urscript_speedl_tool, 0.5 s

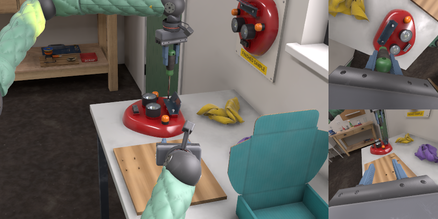R 53 645 1019, -4 27 96, 100 1 4, 50. L 44 608 1531, 0 100 -2, -86 -1 -52, 32. Camera 1608, 2 47 88, 100 -4 0

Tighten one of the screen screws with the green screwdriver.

speedl(in_tool([0.000, -0.001, 0.000, 0.00, 0.00, 0.00]), a=5) # right
rq_move(139) # right
speedl(in_tool([-0.001, 0.000, -0.001, 0.03, 0.02, -1.77]), a=5) # left
rq_move(255) # left
